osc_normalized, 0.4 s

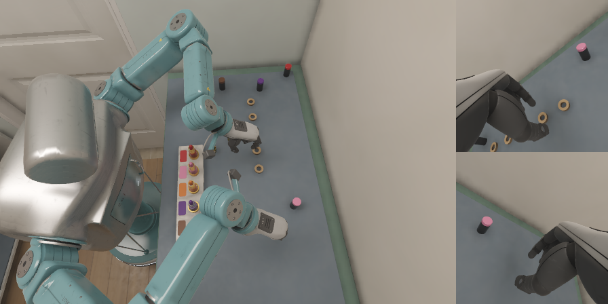R 618 -96 136, 0 0 -100, 99 -17 0, 22, tips 15 21 124, 16 73 125, 6 43 74. L 542 135 128, 2 0 -100, -95 -31 -2, 23, tips 15 -21 125, 15 -73 125, 7 -44 74. Base. Camera 551 -204 799, -8 43 -90, 99 12 -3

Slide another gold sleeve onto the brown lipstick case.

[-0.041, 0.092, 0.042, 0.001, -0.001, 0.049, 0.53, 0.000, 0.000, 0.000, 0.000, 0.000, 0.000, 0.000, 0.000, 0.000, 0.309, 0.500, -0.008, -0.006, 0.012, 0.104, 0.52, 0.003, 0.006, -0.003, 0.000, 0.000, 0.000, 0.000, 0.000, 0.000, 0.000, 0.000, 0.000]
